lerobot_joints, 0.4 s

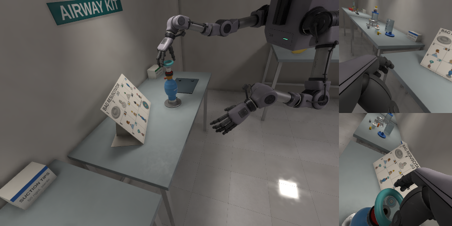R joints 82 -13 29 12 -76 -22, 763 -67 315, 0 0 -100, 82 57 0, 96, tips 15 -12 123, 26 105 124, 5 106 125, -11 40 65, -27 38 59. L joints 5 23 110 20 -54 69, 580 342 134, 51 -57 -64, -74 -67 1, 96, tips 15 26 117, 27 -119 116, 5 -119 117, -17 -119 114, -42 -113 95. Torso joints 399. Base. Camera 863 920 654, -5 -80 -60, -98 15 -12
{"right_j1.pos": 81.8, "right_j2.pos": -13.1, "right_j3.pos": 28.7, "right_j4.pos": 11.9, "right_j5.pos": -76.4, "right_j6.pos": -21.6, "right_grip.pos": 100, "right_thumb_x.pos": 15.4, "right_thumb_y.pos": -12.0, "right_thumb_z.pos": 123.1, "right_index_x.pos": 25.9, "right_index_y.pos": 105.4, "right_index_z.pos": 124.4, "right_middle_x.pos": 5.0, "right_middle_y.pos": 106.2, "right_middle_z.pos": 125.5, "right_ring_x.pos": -11.3, "right_ring_y.pos": 40.2, "right_ring_z.pos": 65.4, "right_little_x.pos": -27.1, "right_little_y.pos": 37.6, "right_little_z.pos": 58.9, "left_j1.pos": 4.7, "left_j2.pos": 23.2, "left_j3.pos": 109.8, "left_j4.pos": 20.2, "left_j5.pos": -54.1, "left_j6.pos": 68.9, "left_grip.pos": 100, "left_thumb_x.pos": 14.8, "left_thumb_y.pos": 26.0, "left_thumb_z.pos": 116.9, "left_index_x.pos": 27.4, "left_index_y.pos": -118.5, "left_index_z.pos": 116.4, "left_middle_x.pos": 5.0, "left_middle_y.pos": -119.2, "left_middle_z.pos": 117.4, "left_ring_x.pos": -17.4, "left_ring_y.pos": -118.9, "left_ring_z.pos": 114.0, "left_little_x.pos": -42.2, "left_little_y.pos": -113.0, "left_little_z.pos": 95.3, "t1.pos": 399.4, "forward.pos": 0.0, "left.pos": 0.0, "turn_left.pos": 0.0}

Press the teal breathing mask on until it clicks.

{"right_j1.pos": 80.5, "right_j2.pos": -12.1, "right_j3.pos": 37.8, "right_j4.pos": 13.1, "right_j5.pos": -84.5, "right_j6.pos": -15.8, "right_grip.pos": 100, "right_thumb_x.pos": 14.6, "right_thumb_y.pos": -11.5, "right_thumb_z.pos": 123.3, "right_index_x.pos": 26.1, "right_index_y.pos": 105.1, "right_index_z.pos": 124.7, "right_middle_x.pos": 5.0, "right_middle_y.pos": 106.1, "right_middle_z.pos": 125.3, "right_ring_x.pos": -11.3, "right_ring_y.pos": 40.1, "right_ring_z.pos": 66.2, "right_little_x.pos": -27.1, "right_little_y.pos": 37.5, "right_little_z.pos": 59.0, "left_j1.pos": 4.7, "left_j2.pos": 23.2, "left_j3.pos": 109.8, "left_j4.pos": 20.2, "left_j5.pos": -54.1, "left_j6.pos": 68.9, "left_grip.pos": 100, "left_thumb_x.pos": 14.9, "left_thumb_y.pos": 26.1, "left_thumb_z.pos": 116.8, "left_index_x.pos": 27.8, "left_index_y.pos": -118.4, "left_index_z.pos": 116.5, "left_middle_x.pos": 5.0, "left_middle_y.pos": -119.2, "left_middle_z.pos": 117.3, "left_ring_x.pos": -17.3, "left_ring_y.pos": -119.3, "left_ring_z.pos": 114.2, "left_little_x.pos": -42.5, "left_little_y.pos": -113.8, "left_little_z.pos": 94.8, "t1.pos": 399.4, "forward.pos": 0.0, "left.pos": -0.1, "turn_left.pos": 0.0}
